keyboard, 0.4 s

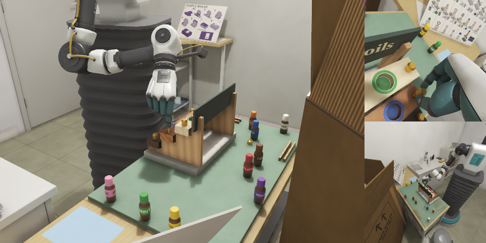R -37 368 770, 0 100 0, -7 0 -100, 3, tips 15 35 124, 16 61 125, 7 45 63, -10 42 56, -22 42 51. Base. Camera 513, 0 43 90, 100 0 0

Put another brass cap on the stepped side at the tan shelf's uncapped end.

> f14 x3
